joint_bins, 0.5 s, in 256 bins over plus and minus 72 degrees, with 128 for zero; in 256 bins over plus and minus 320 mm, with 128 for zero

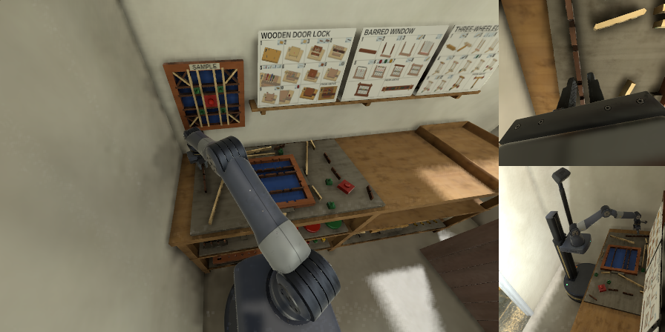R joints -27 73 34 -2 68 11, 664 304 88, 10 1 -99, 28 -96 1, 22. Torso joints 545. Base. Head -8 48. Camera 20 143 769, 66 -10 -74, -15 -99 0

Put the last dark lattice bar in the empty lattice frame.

127 132 119 127 131 144 51 128 128 128 128 128 128
